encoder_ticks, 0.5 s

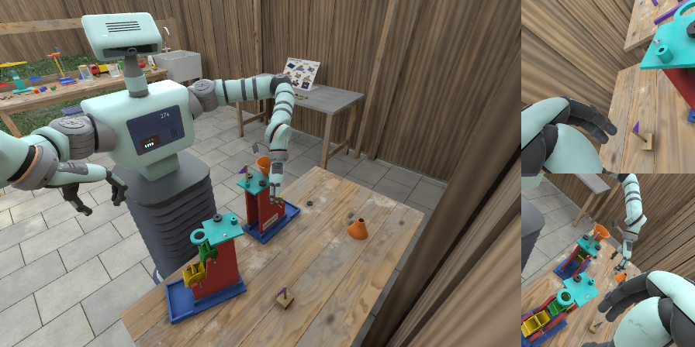R joints 80 76 -42 86 -94 121 96, 437 -281 561, -9 -2 -100, 9 100 -3, 34, tips 13 16 104, 20 63 105, 6 62 105. L joints 81 69 -83 110 93 -45 27, 489 151 330, 1 -2 -100, -68 74 -2, 45, tips 13 -11 105, 20 -68 106, 6 -68 105. Torso joints 316. Base. Camera 886 -314 867, -57 58 -59, 73 69 -3
2953,2918,1575,3025,978,3427,3136,34,13,16,104,20,63,105,6,62,105,2971,2835,1106,3303,3109,1541,2361,45,13,-11,105,20,-68,106,6,-68,105,316,0,0,2048

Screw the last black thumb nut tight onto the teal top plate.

2953,2917,1573,3024,977,3427,3135,34,13,16,104,20,63,105,6,62,105,2902,3006,1091,3297,3067,1595,2411,45,13,-11,105,20,-68,106,6,-68,105,316,0,0,2048
